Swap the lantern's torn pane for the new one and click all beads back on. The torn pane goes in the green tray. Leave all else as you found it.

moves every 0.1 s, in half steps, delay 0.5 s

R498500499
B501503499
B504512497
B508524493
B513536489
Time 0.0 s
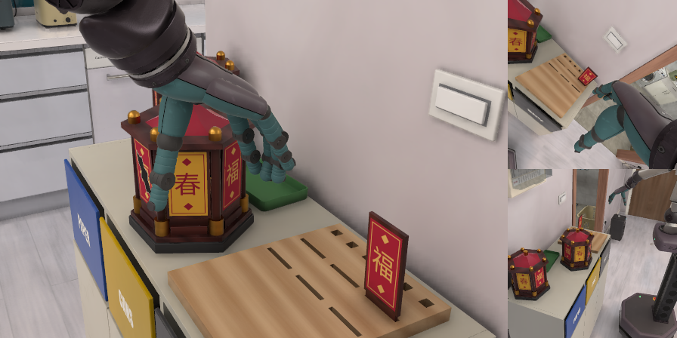C525 R491560373500600500577500564096t515488623i521606624m504606625r487607622l472604602e395466346

R497498507 B517546486
B520554485
B521559483
B523562481
B523564481
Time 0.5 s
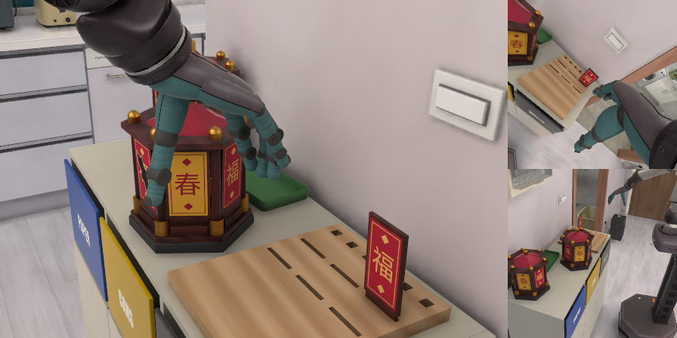C525 R488560380500600500578500562096t515488623i521606624m504606625r487607622l472604602e392466354

B523563482
B521559483
B519553484
B516545486
B513535489
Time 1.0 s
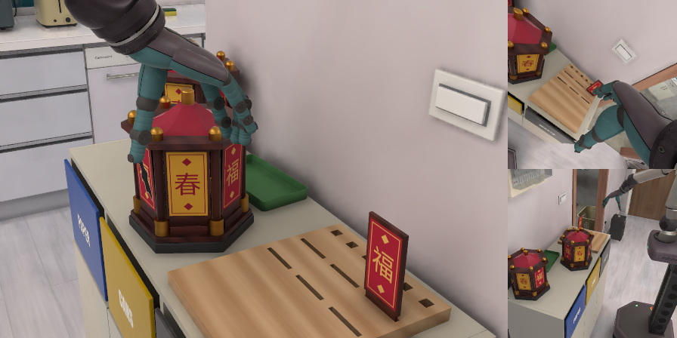C525 R480560405500600500582500557096t515488623i521606624m504606625r487607622l472604602e383466384

B508523493
B504511497
hold
hold
hold
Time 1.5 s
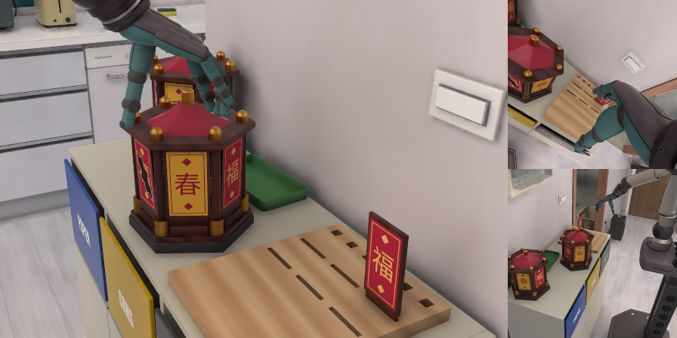C525 R475560424500600500585500553096t515488623i521606624m504606625r487607622l472604602e376466410

hold
hold
R498500499
hold
hold
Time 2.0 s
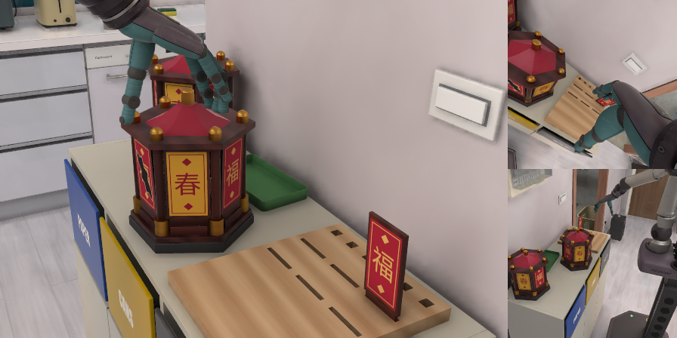C525 R474560425500600500585500553096t515488623i521606624m504606625r487607622l472604602e376466412

hold
R498508499e500510500
R498524499e500524500
R498542499e502540501
R500560500e504550500
R500566500e507556499
R501564498e504558500
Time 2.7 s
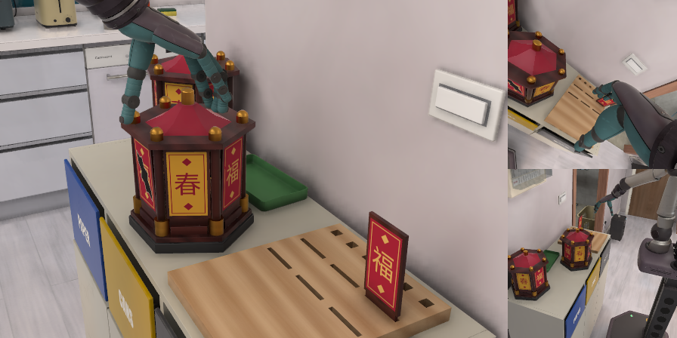C525 R474560426500600500585500553096t515488623i521606624m504606625r487607622l472604602e375467413

R499558497e500558500
R499556497e498558499
R498556499e498558499
R499558497e500558500
R500556500e500558500
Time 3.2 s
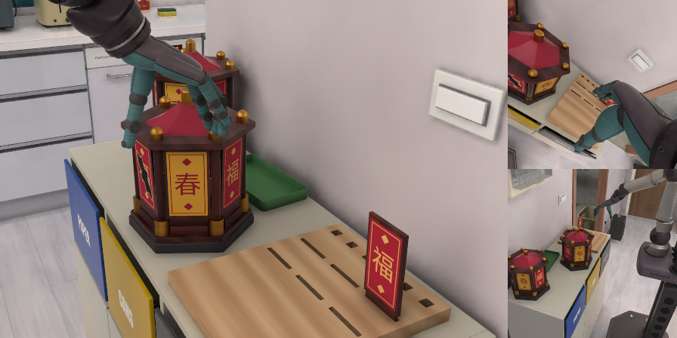C525 R474571426500600500585500553096t515488623i521606624m504606625r487607622l472604602e376475412

R500556500e500558500
R500552500e497558501
R498542499e493558501
R498528499e493542501
hold
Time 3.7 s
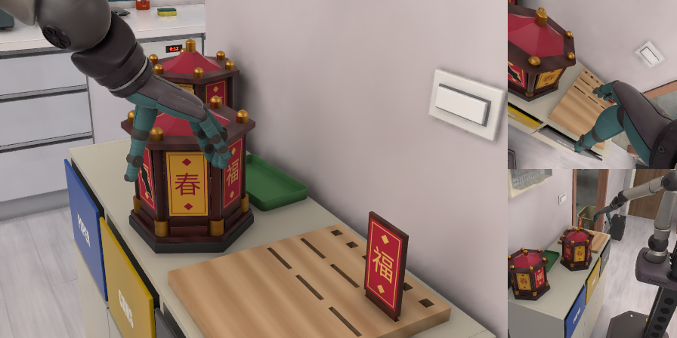C525 R474582426500600500585500553096t515488623i521606624m504606625r487607622l472604602e376487412

R499504497
R499502497
hold
hold
hold
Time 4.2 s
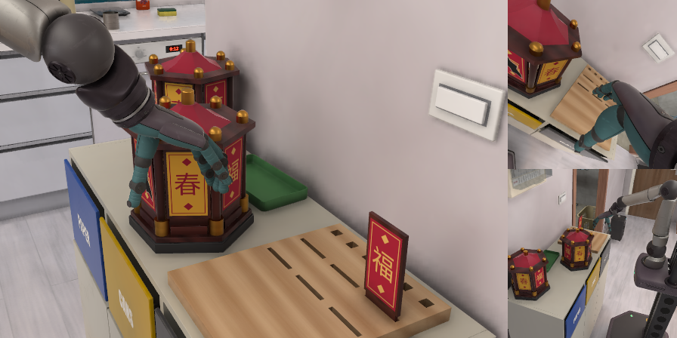C525 R474590426500600500585500553096t515488623i521606624m504606625r487607622l472604602e375496413

Ri501500500r500495501
Rm501500500r500472499l501485506
Ri502500500m502500500r501441477l505454502
Rr502443452l507438477
Rr504469449l505456453
Rl502485461
Rl501500480
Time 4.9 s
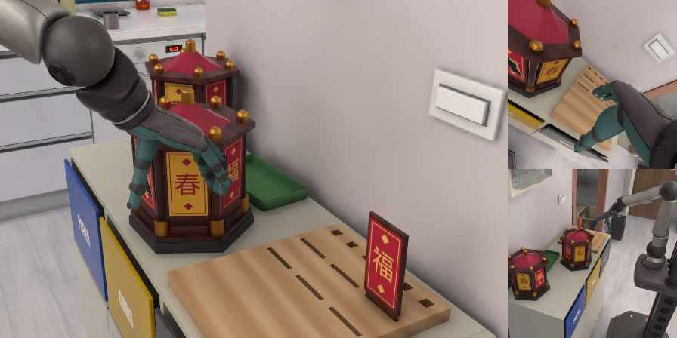C525 R474590426500600500585500553096t515488623i522605624m504606625r487596623l472600604e375496413

hold
R500494506500504500500t500509501i500488501m500491500l501500497
R498484525500512500500t500512501i500485501m500488500
R498468551500522500500t500514501i501487500m500488500
R495452580500532500500t500512500i501489500m500488500
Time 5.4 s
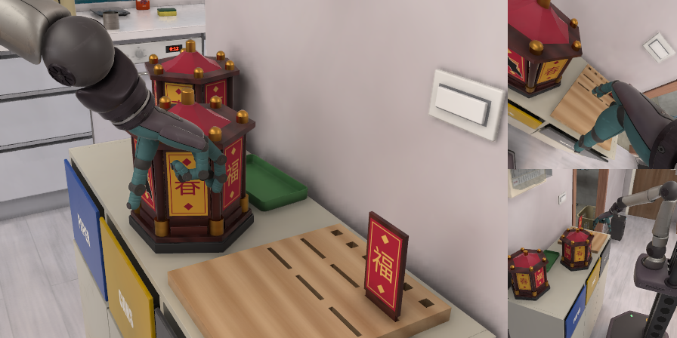C525 R474590426500600500585500553096t515488623i523606624m506606625r490540567l478539563e375496413

R491442600501540498500t500512500i500488500m500488500
R486438611501544498500t500512500i500488500m501488500
R480440615501548498500t500511500i500488500m501488500
R469446617501548498500t500510500i500495500m500488500
R456458612501548498500t500508500i500495500m500495500
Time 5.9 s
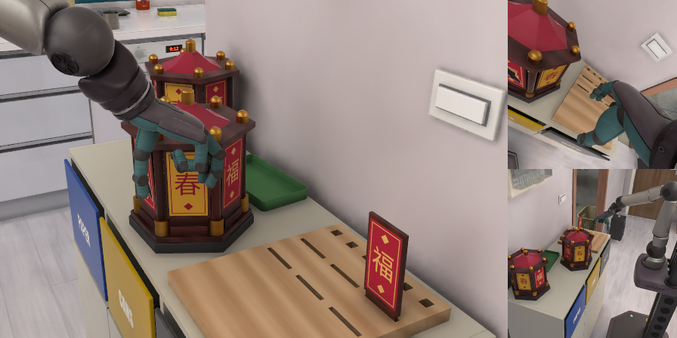C525 R474585433499600500590501543067t515506624i524585625m506589625r490540567l479539560e372496413

R448478595501542498500t500502500m500495500
R449494572501534498500t500503500
R465502544501522498500t500506499i499496499m500495499r500501499l500500499
Rt500501500i500499500m500499500l500499500
Rt500499500i500501500m500501500l500499500
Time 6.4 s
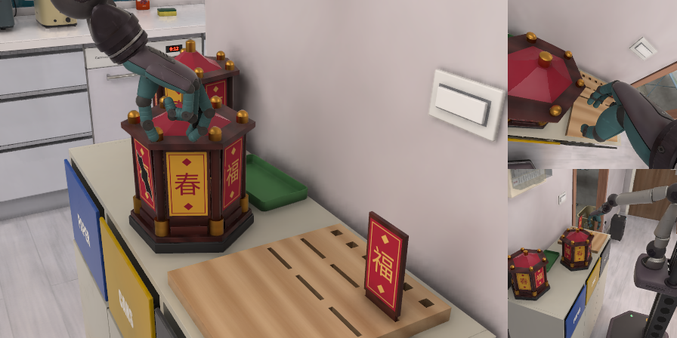C525 R469576454499600500599501517038t515520624i524573625m506573625r490540567l479539560e366496412

Rt500499500l500500501
Ri500501500l500501500
hold
hold
hold
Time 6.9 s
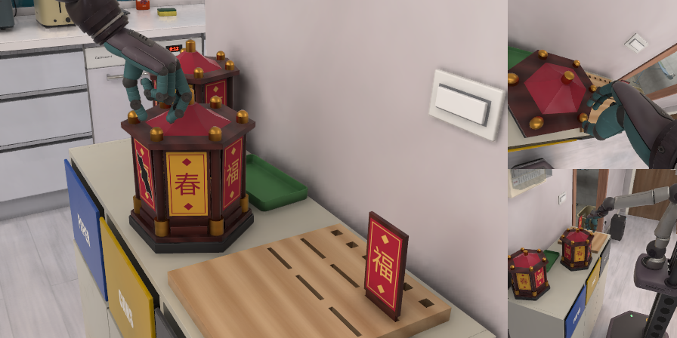C525 R463575463501600500600500502031t515523624i524570625m507570625r490540566l479538560e366496412

R500498496
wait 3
R499514497
R497528497
R497536497
R497536497
R499532497502500501500
R499528497
R501520498
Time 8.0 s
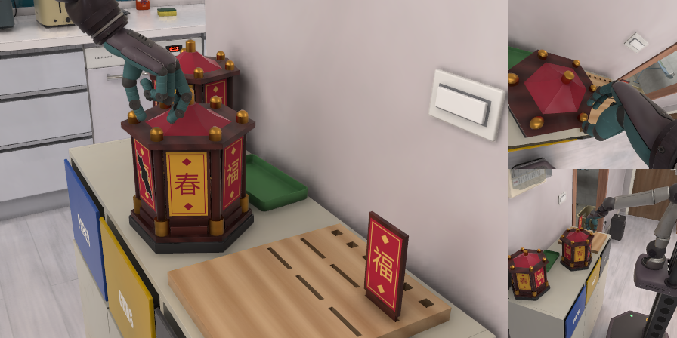C525 R463576463500600500600500502032t515523624i524571625m507571625r490541566l478539560e366496412

hold
hold
hold
R499502497
R499498497t500499500i500496500m500496500
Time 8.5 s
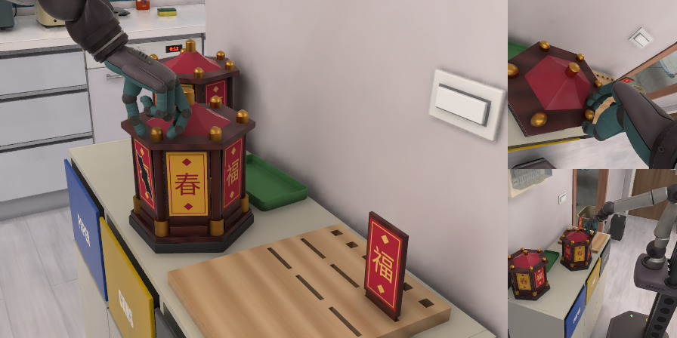C525 R463583463500600500600500502032t515523624i524570625m507570625r490541566l478539560e368496413

hold
R499498497i500496500m500496500
R499498497i500496500m500496500
Ri500496500m500496500
Ri500496500m500496500
Ri500496500m500496500
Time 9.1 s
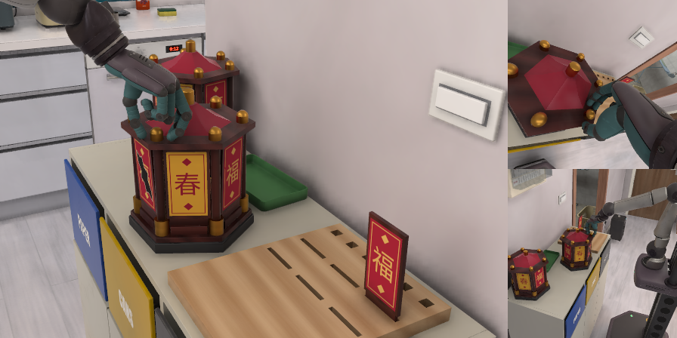C525 R463583463500600500600500501031t515522624i524569625m506568625r490541566l478539560e368496412

Ri500496500m500496500
Ri500496500m500496500
Ri500495500m500495500
Ri500495500m500495500
Ri500497500m500498500
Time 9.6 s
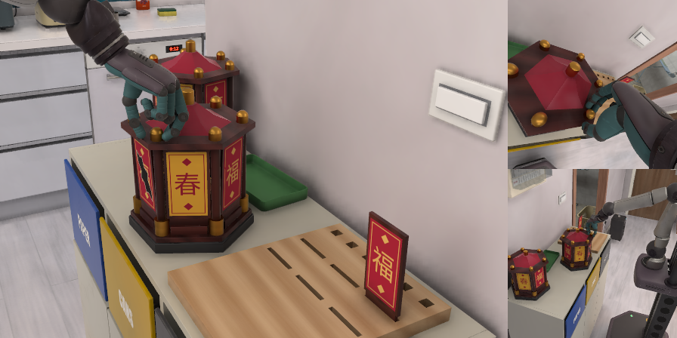C525 R463583463500600500600500502025t515522624i524562625m506562625r490541566l478539560e368496412

Rt501510498i499497498m499497498r500500499l500500499
Rt502519496i498493497m499493496r500500497l501500497
Rt502524493i498490495m499490494
Ri498490496m500491495r500500497l501501497
Rt501521494i497488496m500489495r500500497
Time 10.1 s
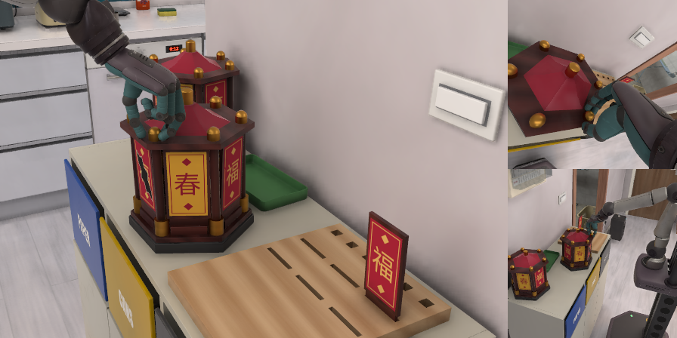C525 R463583463500600500600500502019t515522624i524557626m507556626r490541566l478539560e368496412

R498498495t501520494l500500498
R497498492r500500497l500500498
R494498489t501517495i498489495m498490495l500500498
R493498486t500513496i499491496m498492496r500501497l500501498
R493496486t500515496i499490496l500501498
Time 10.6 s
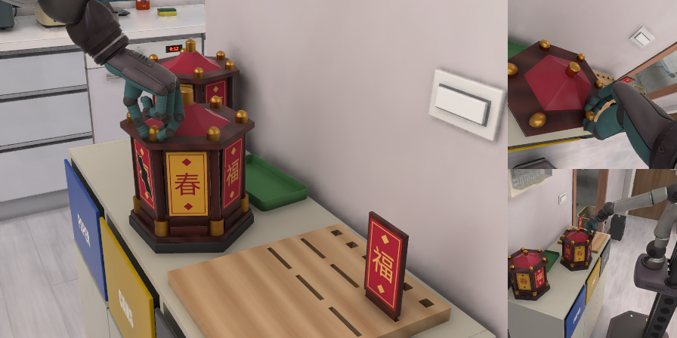C525 R463583463500600500600500502011t516529623i524555625m506555624r490541562l479540556e368496412

R496494490t500517495i498489496m500491495l500501498
R499490497t500519494i497488495m500490494r499501499
R504490506t500519494i496487495m500489494r499501499
R504490506
Rr500501499
